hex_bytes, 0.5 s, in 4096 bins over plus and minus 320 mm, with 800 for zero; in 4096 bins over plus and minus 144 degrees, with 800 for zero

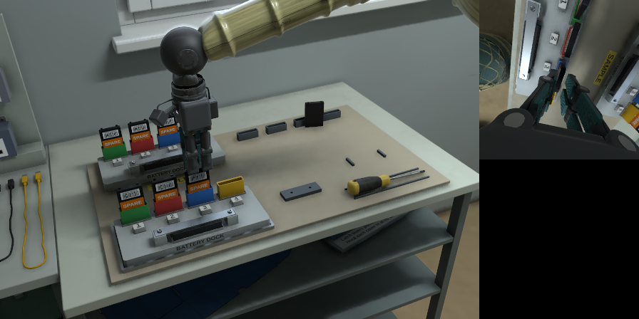R -113 526 830, 0 100 0, -36 0 93, 17. Base. Camera 667, -3 54 84, 100 5 0

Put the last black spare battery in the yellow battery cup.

55E98D78480180283CAD6800800800
